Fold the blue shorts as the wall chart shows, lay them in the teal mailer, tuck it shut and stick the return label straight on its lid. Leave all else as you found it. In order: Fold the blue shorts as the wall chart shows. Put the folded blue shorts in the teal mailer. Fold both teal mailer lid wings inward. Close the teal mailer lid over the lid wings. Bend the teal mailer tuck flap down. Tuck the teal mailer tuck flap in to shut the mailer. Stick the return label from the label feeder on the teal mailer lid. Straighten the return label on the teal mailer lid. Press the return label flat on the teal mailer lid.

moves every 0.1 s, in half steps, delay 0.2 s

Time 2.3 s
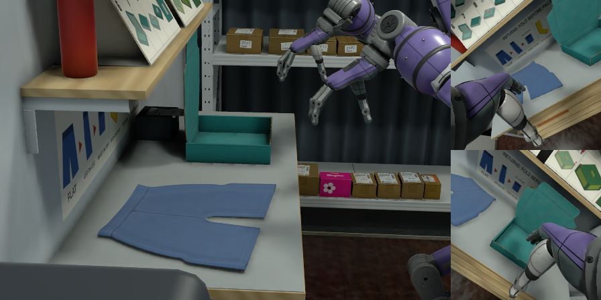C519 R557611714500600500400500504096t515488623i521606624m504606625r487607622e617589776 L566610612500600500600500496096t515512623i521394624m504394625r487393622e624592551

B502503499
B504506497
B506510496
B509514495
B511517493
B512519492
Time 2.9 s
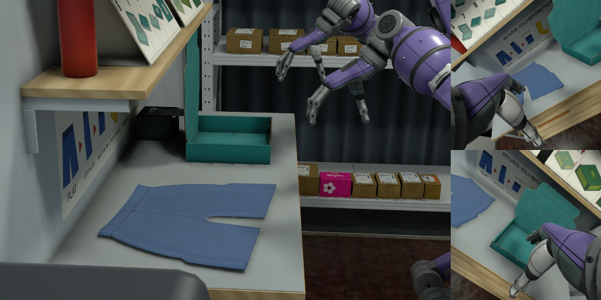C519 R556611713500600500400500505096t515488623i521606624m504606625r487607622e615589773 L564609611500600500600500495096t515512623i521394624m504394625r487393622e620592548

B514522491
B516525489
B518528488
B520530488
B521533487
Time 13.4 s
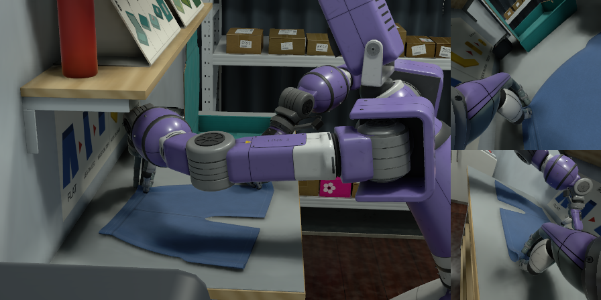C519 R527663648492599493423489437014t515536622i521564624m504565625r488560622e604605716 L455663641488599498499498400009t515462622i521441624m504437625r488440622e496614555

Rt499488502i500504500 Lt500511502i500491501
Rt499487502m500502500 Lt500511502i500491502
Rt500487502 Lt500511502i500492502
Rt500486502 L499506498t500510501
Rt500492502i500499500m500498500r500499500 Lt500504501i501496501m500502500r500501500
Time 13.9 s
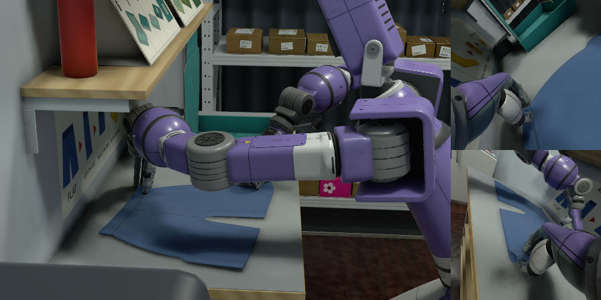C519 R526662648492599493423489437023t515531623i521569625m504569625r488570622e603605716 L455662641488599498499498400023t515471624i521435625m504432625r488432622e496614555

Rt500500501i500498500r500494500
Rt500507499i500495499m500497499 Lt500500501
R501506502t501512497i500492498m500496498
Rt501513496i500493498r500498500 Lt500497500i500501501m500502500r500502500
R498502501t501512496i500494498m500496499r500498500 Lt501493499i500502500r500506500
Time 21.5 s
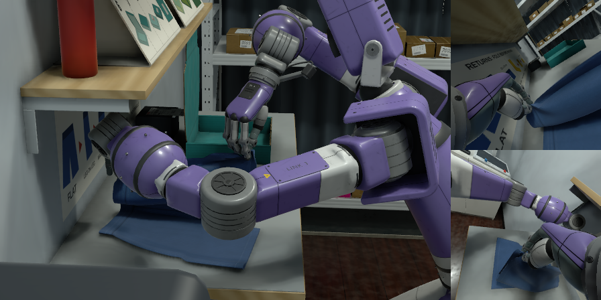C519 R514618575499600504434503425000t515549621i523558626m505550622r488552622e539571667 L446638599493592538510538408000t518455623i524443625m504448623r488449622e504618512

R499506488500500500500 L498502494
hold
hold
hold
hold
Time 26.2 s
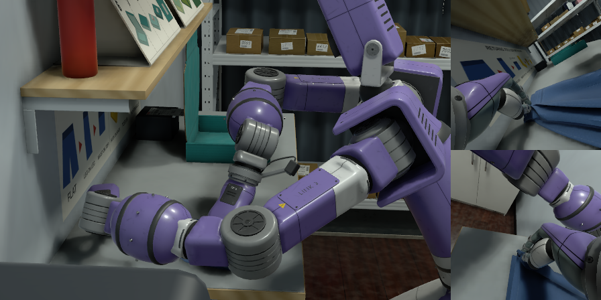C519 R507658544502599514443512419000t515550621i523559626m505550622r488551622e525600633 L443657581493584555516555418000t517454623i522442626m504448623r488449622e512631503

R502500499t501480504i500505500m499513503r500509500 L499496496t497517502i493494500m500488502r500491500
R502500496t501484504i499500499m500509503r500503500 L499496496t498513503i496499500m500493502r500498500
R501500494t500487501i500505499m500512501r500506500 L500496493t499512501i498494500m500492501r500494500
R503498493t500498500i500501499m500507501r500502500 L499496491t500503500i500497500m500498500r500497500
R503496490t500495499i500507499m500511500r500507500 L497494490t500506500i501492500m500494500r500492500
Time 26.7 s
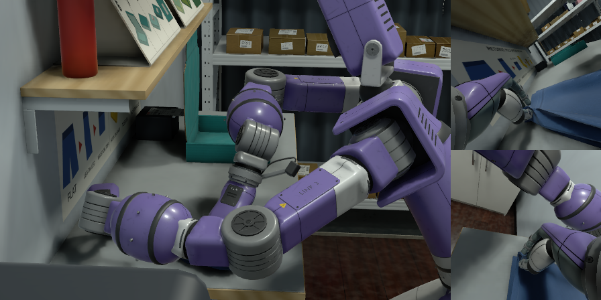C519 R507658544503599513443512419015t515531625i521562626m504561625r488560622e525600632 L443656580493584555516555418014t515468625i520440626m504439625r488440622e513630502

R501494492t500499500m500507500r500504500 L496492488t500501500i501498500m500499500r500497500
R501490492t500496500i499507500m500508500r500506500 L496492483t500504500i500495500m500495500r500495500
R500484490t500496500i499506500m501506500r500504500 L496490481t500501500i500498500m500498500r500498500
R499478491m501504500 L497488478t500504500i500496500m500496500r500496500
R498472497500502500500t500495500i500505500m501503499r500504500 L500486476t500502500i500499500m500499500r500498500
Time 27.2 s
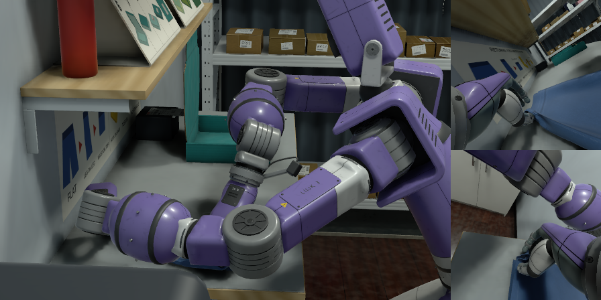C519 R507656541503599514443513419031t515526624i521571625m504574626r488569622e525599630 L442655576493583555516555418026t515474624i521433625m504432625r488432622e513629501

R493460515498510501500 L504482470498500501500t500503500i500497500m500497500r500497500
R487450534494520502500t500495500i501505500m500503499r500505500 L509480464497498502500i500498500m500498500
R484450543492526503500i501504501m500502500 L512480462495498503500t500503500i500497500m500497500r500498500
R482458544493528505500t500496500m500502501r500504500 L515480462495500503500
R481470543495528506500i500499501m500499501 L517480458494500502500t500503500i500498500m500498500r500498500
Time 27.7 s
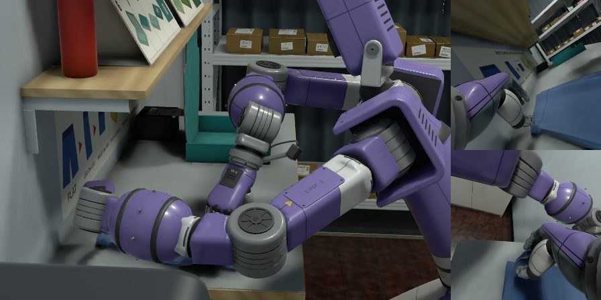C519 R505646545503599510435510425044t515520624i521578625m505579624r488575622e526593635 L443650568492584553516554417034t515477624i521429625m504429625r488428622e516626496

R480476544494528509500t500496500i500499500m499499500r500503500 L518480456494498502500i500498500m500498500r500498500
R480482541494528509500 L519482457494498502500t501502500i500498500r500498500
R478484542495530511500t500497500i500502500m500501500r500503500 L520482456494498502500t501502500i500498500m500498500r500498500e527472469
R480486541497530510500m500502500 L523484457493498500500
R478486542496530512500t500498500i500502500m500502500r500503500 L526484457491498501500t500502500i500499500m500498500r500498500
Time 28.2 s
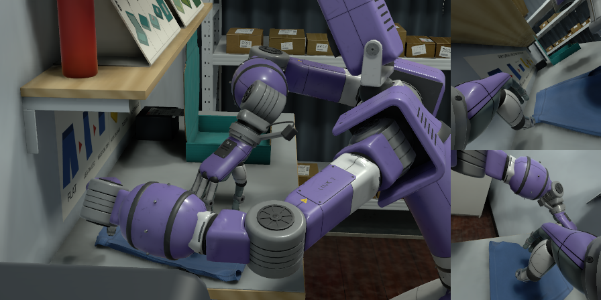C519 R500638557497600504417500444049t515515624i521579625m504579625r488579622e527588645 L447645556489587548516550415040t515481624i521425625m504426626r488425622e523621488

R478490538496528512500m500502500 L527488459490498500500i500499500
R477490536496528512500t500498500i500501500 L527486459490496500500t500502500i500499500
R477492533498528511500 L527486459490496500500t500501500i500499500r500499500
R480496531498528511500 L527488462490496500500t500501500i500499500m500499500
R478498528498526511500 L528492463490496500500
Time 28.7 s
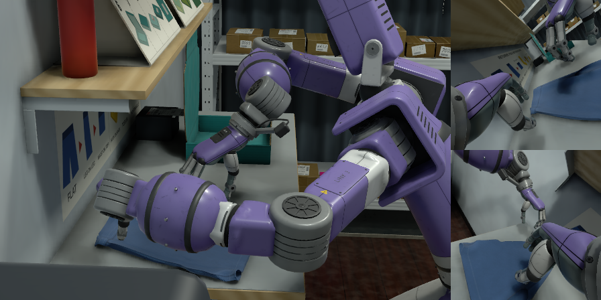C519 R494635567487599503406488469054t515512624i521581626m504582625r488582622e528585650 L454641545486590540518542411044t515483624i521424625m504423626r488423622e532614480

R480498524500522510500 L527494469492498499500
R488500514499514506500 L516496481
hold
hold
R500500500
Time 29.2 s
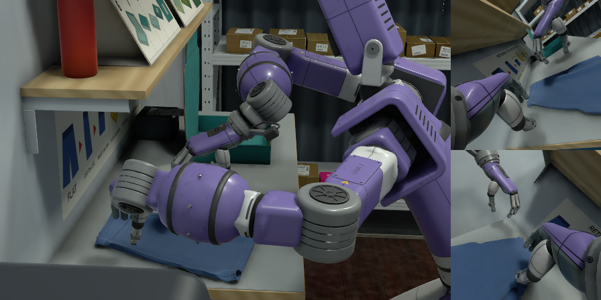C519 R489635573480598504403481487055t514512624i521581626m504582625r488582622e529584650 L460639537486593534520536409046t515483624i521423625m504423626r488423622e538609476

R502500499t501501500r500499500 L498500501t500498500i500501500m500501500r500501500
R506500488500492497500i500499500m500499500 L494500509497502500500t500499500
R511500478501486494500t500502500i500498500m500498500r500498500 L488502518494504499500t500499500
R512502469500480493500t500505500i500497500m500499500 L483504524493504500500i500501500m500501500
R513504464500476490500t500502500m500498500r500498500 L481506528493506500500t500499500r500501500
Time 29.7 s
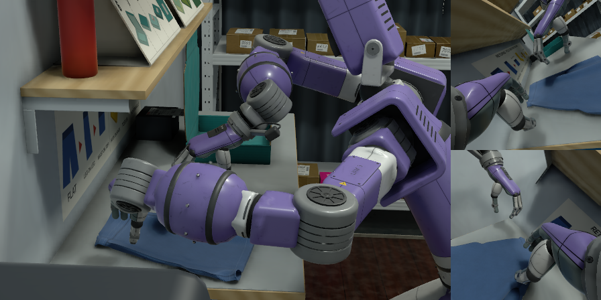C519 R490635571482598504403483482053t515512624i521581626m504581625r488581622e528584649 L458639539487594532519534408044t515482624i521424625m504423626r488423622e535610478

R516506460500474490500t500505500i500497500 L479508532491508501500t500495499i500503499m500502499
R517508458499474488500t501510499i500494499m500496500r500498500 L478510535490508500500t500498500i500502500m500502500r500502500
R516512457501470487500t500501500i500498500m500499500 L478510538490508500500t500496500i500503500m500502500
R515514452501468487500t500505500i500496500m500497500r500497500 L479512539490510500500t500500501i500501500r500502500
R515516452499468488500t499497500i500501500m500499500 L479514539488510501500
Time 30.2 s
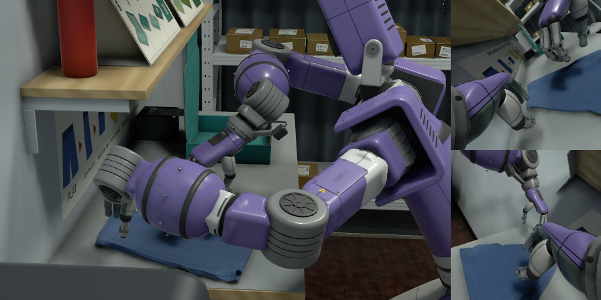C519 R495637560492600501409493459040t516521624i521575625m504577625r488579622e527587645 L453642547489596525512527404038t515479624i521427625m504426625r488425622e525616485

R515518452500468490500t500499500i500499500m500498500r500498500 L479514539488510501500t499500500
R512518455501468492500i500501500m500498500r500498500 L479514539488508501500m500501500e461500538
R512520455501468494500t500501500i500499500m500498500r500497500 L480516538490508500500t500499500i500501501m500502500r500501500
R512526458500468497500t500503500i500498500m500499500 L484518536490508500500i500501500
R510532461500470497500t500510499i500494499m500498500r500498500 L485520535489508498500i500501500r500501500
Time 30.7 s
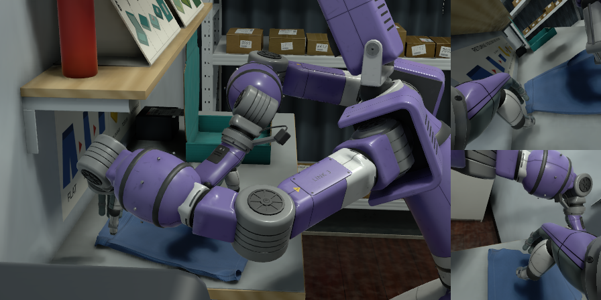C519 R499642547500600501425501433040t515519624i521574625m504575625r488575622e526593638 L447646558491598516504517401036t515478625i521427625m504427625r488427622e514618496

R509534464502472499500t500502500i500499500m500499500 L486518532490508500500
R506534467502474499500t500508498i500495499m500496499r500498500 L486518529490508500500r500501500
R505530472502478499500t500497500i500501500m500498500 L488516525493506500500
R504524478502482499500 L492514520494504499500
R504514488500490500500i500502501 L495510511
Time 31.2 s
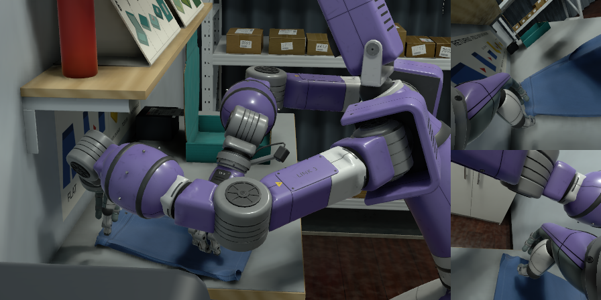C519 R501650537502600503445504417028t515527623i521569625m504571625r488572622e525600631 L444651566493599508496508400035t515478625i521428625m504428625r488428622e507619506

Rt500498501
hold
R498500501
R497504500 L500502500
R499516498 L501516502
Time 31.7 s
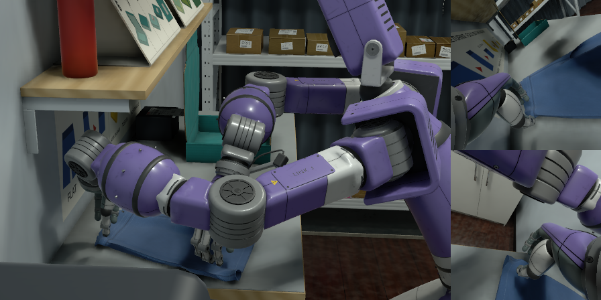C519 R501652536501600503449504414034t515522624i521571626m504571625r488572622e525601629 L443652567493600507496506400035t515478625i521428625m504428625r488428622e506619507

R499530496 L501530502
R497538495 L500538503498502501500
R498538497 L500534503
R499524498 L500524503
L500508500501500502500
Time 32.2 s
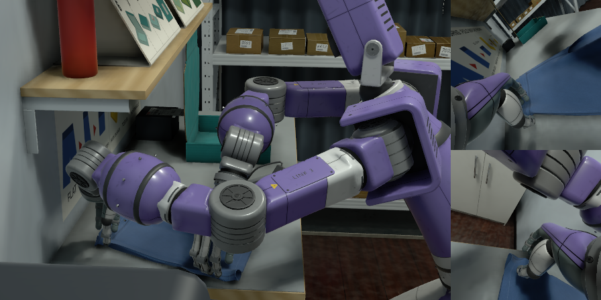C519 R501660535502600503449504414034t515522624i521571626m504571625r488572622e525605628 L444660568493600506495506400035t515478625i521428625m504428625r488428622e507622508

L500500500
hold
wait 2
R500502500 L500502500
R500504500 L500504500
R500504500 L500506500
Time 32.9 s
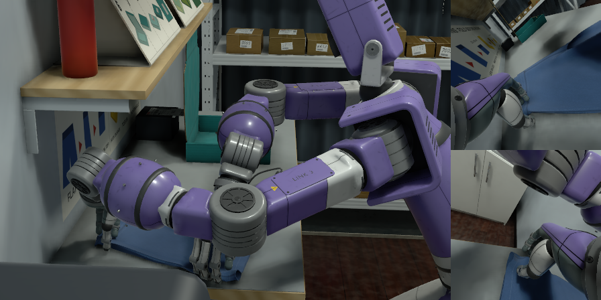C519 R501661535501600503449504414034t515522624i521571626m504571625r488572622e525606628 L443661568492599507495506400035t515478625i521428625m504428625r488428622e507623508

R500504500 L500506500
R500506500 L500506500
R500506500 L498506501
R500506500 L498506501
R500506500 L500506500
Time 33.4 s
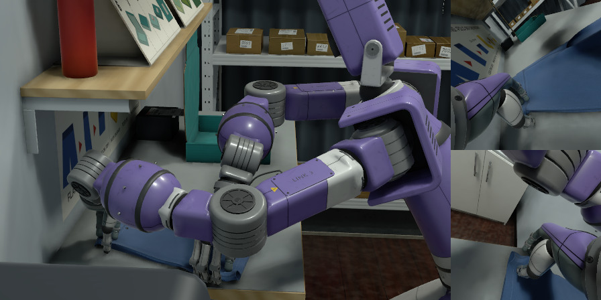C519 R501662535502600503449504414034t515523624i521571626m504571625r488572622e525606628 L443662568492599507495506400035t515478625i521428625m504428625r488428622e507623508

R500506500t500503500i500498500r500496500 L500508500t500497499i500501500r500504500
Rt501508499i500495499m500498500r500494500 Lt500490498i500504499m500502499r500505500
Rt502517496i499490498m500496499 Lt501480495i500510498m500505499
Rt503527491i499484496m500492498r500497500 Lt503468489i500517495m500509497
R500506500t502524491i499487496m500492498r500497500 Lt504466485i499520494m500512497r500502500
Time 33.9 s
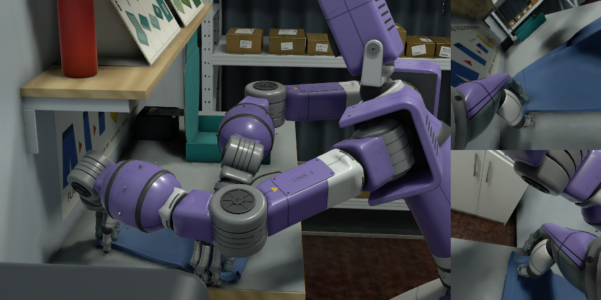C519 R501663535501600503449503414024t515529624i521566625m504569625r488566622e525607628 L443662568492599506495506400023t515469623i521433624m504430625r488433622e507623508

Rt500507498i500495499m500496499r500496500 Lt502483493i499512497m500508498r500504500
Rt499495503i500501501m500500501r500496500 Lt500494499i500507499m500504500r500505500
R500504500t499493503r500497500 L500504500t500501501i500504500r500505500
Rt499493503i501502501r500497500 L498506501t499507503i500500501m500501501r500504500
Rt500494502 Lt499507503r500504500
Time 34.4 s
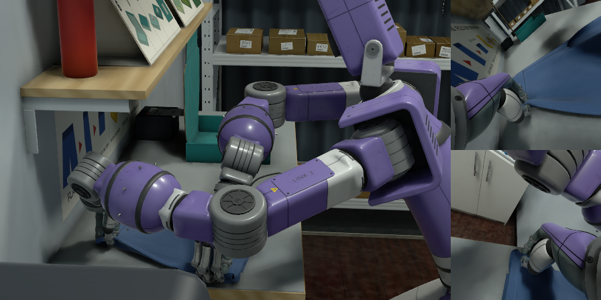C519 R501663535501600503449503414005t516541621i520558623m504563624r488561622e525607628 L443663568492599507495507400002t517456620i521440624m504438624r488438622e507624508

Rt500494502i500503501m500501501 L499506498t499506503i500499501
Rt500494502
Rt500494502i500503501m500501501 L499508498t500503501i500498501m500499501
Rt500493502i500504501m500502501r500503500 Lt500506501i500496501m500498501r500497500
Rt499491502i500506501r500506500 L499508498t499509501i500495501m500497501r500493500
Rt499491502m500503501r500506500 Li500494501m500496501r500493500
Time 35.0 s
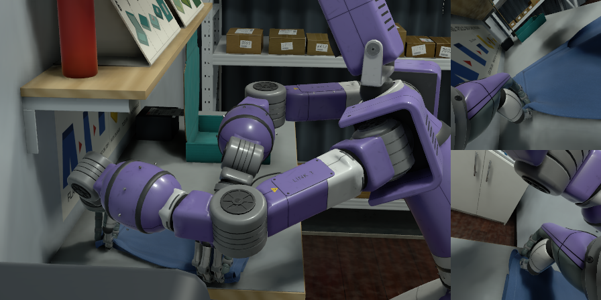C519 R501663534501600503449503414009t516537622i521560624m504563624r488560622e525607628 L443663568492599507495507400009t516463623i521440625m504438625r488441622e507624508

Rt499490502i501505502 L499506498t500509501i501494501
Rt500490502i501505502m500503501 Lt500508501i501494501m500497500
Rt500496501i500503501m500501500r500497500 Lt500506502i501497501m501500500r500501500
R500506503t500505500i500500499m500498500r500495500 L500508500t500503501r500503500
Rt501512497i500496499m500496499 Lt501494499i500503499m500503499r500506500
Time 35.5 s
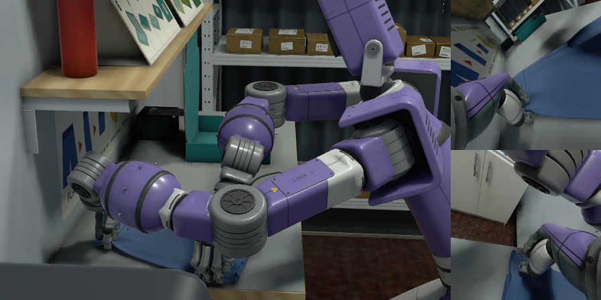C519 R501663534501600503449503414019t515531623i521563625m504566625r488565622e525607628 L443662568492599507495507400020t515470624i521436625m504434625r488435622e507623508

Rt502518495i500492498m500495499 L500508500t501486496i499508498m500505499
Rt503525490i499488496m500493497r500498500 Lt503476492i499513496m500507498
Rt502519492i499490497m500494498r500498500 Lt503474488i499516494m500508497
Rt503518491i499488496m500494498r500497500 Lt503475487i499517493m500509497r500502500
Rt503517492 Lt503477488
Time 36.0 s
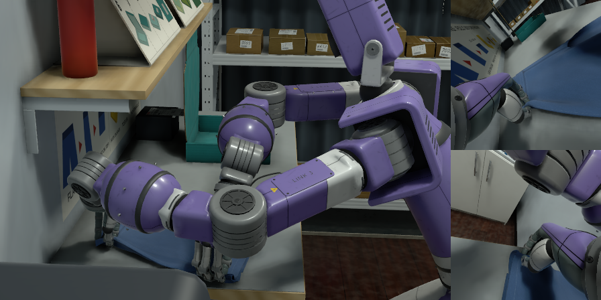C519 R501663535502600503449503414000t515545620i520558623m504559623r488560622e525607628 L443663568492599507495507400001t516457620i521441624m504439624r488440622e507624508

Rt503515493i500489496r500498500 L499506498t503479489i500516494r500502500
R497506500t502512495i500491497m500496499r500498500 Lt502482491i500515495r500502500
Rt503515494i500489497 Lt503480490i500517494m501509497r500502500
Rr500498500 L499508498t502480491r500502500
Rt504525486i499483493m501492497 Lt504472484i500521491m500511495r500502500
R500506500t504527485i499482492r500498500 Li499521491
Rt505531481i499479490m501490496 Lt503469481i496523489m500512494r500502500
Rt506532480i500478489m501490495 L502508499t502468480i491521490m501511495
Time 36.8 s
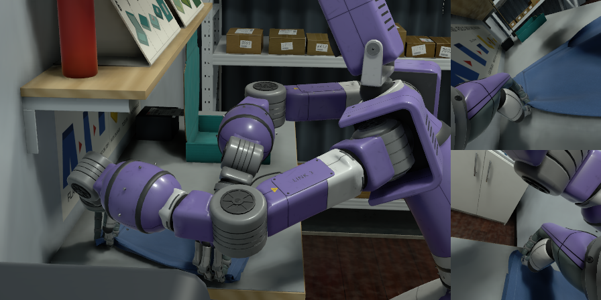C519 R501663535502600503449503414000t515545621i520558624m504557624r488556622e525607628 L443662568492599507495507400000t519456621i527443624m504442624r488445622e507624508

Rt506533480i498477490m500489495r500499500 Lt504468480i494523489m502511495
Lt506468480i497525489m502511495r500501499
Rt506532480r500498499
Rt506533479i497476488m502488494 Lt505467480r500501500
R497506502t507533479r500498500 Li496525488m500512495r500501500
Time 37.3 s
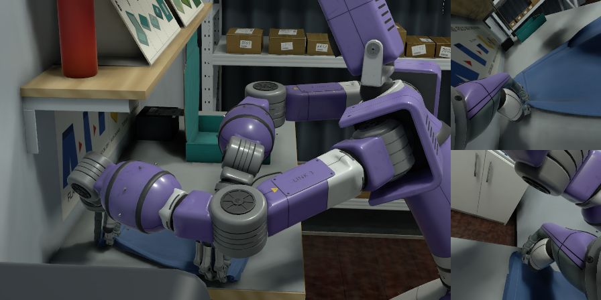C519 R501663534501600503449503414000t514546621i522557625m503556624r488554622e525607628 L443662568492599507495507400000t516456621i523442625m504444624r488447621e507624508

Lt505466479
Rm500487494 Li496526488r500501500
Lr500501500
Li497527487m502512494
Lt506465478r500501500
